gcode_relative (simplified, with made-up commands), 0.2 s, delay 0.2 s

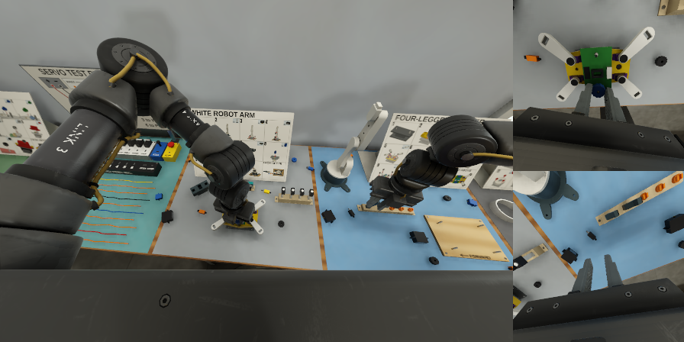R 356 -393 945, 0 0 -100, -32 -95 0, 23. L 322 64 908, 0 0 -100, -36 -93 0, 24. Base. Head 0 55. Camera 122 0 1472, 57 0 -82, 0 -100 0

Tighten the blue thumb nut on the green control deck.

T2 G91 G1 X0.0 Y0.0 Z0.0 A0.0 B0.1 C1.0 S38.7
